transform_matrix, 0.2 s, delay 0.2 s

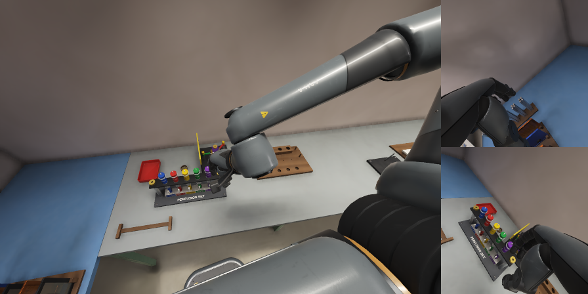R 368 -99 295, -4 1 -100, 97 23 -4, 41, tips 16 18 124, 26 75 124, 6 75 125, -13 40 67. L 347 601 357, 0 1 -100, -23 -97 -1, 96, tips 17 13 122, 29 -106 123, 6 -107 125, -18 -107 121. Base. Head -17 48. Camera 126 -26 720, 64 -20 -74, -30 -95 0
right matrix: -0.232 0.972 -0.045 0.368 0.972 0.233 0.011 -0.099 0.021 -0.041 -0.999 0.295; gripper: 0.041; thumb: 0.016 0.018 0.124; index: 0.026 0.075 0.124; middle: 0.006 0.075 0.125; ring: -0.013 0.040 0.067
left matrix: 0.973 -0.232 -0.001 0.347 -0.232 -0.973 0.008 0.601 -0.003 -0.008 -1.000 0.357; gripper: 0.096; thumb: 0.017 0.013 0.122; index: 0.029 -0.106 0.123; middle: 0.006 -0.107 0.125; ring: -0.018 -0.107 0.121
base: 0.000 0.000 0.000
head: -0.302 0.834

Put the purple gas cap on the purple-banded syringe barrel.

right matrix: -0.208 0.978 -0.032 0.369 0.978 0.208 -0.002 -0.111 0.005 -0.032 -0.999 0.301; middle: 0.006 0.076 0.125; ring: -0.013 0.040 0.066
left matrix: 0.973 -0.232 0.000 0.347 -0.232 -0.973 0.006 0.602 -0.002 -0.006 -1.000 0.356
